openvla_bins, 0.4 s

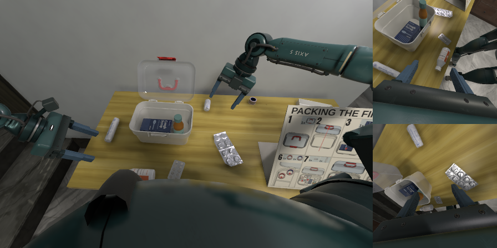R 136 -90 606, -34 65 68, 87 48 -3, 80. L -282 62 484, 65 37 67, 21 75 -62, 80. Base. Head -19 51. Camera 1350, 0 -63 -78

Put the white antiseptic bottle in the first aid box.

166 119 135 158 99 86 185 128 128 128 128 128 128 185 128 128 128 128 128
